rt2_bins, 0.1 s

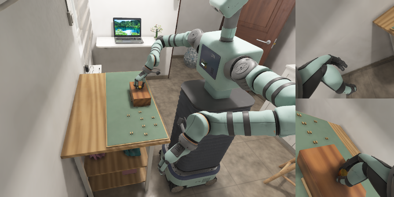R 440 -177 87, 0 3 -100, 96 27 1, 14, tips 13 24 105, 20 51 106, 5 51 106. L 442 438 146, 0 -1 -100, -90 -43 0, 50, tips 12 -8 104, 20 -70 105, 5 -70 105. Base. Camera 617 729 695, -20 -77 -60, -98 21 6

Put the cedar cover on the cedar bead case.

0 128 128 128 128 128 128 194 128 128 128 128 128 128 128 128 128 128 128 128 128 128 128 94 128 128 128 128 128 128 128 128 128 128 128 128
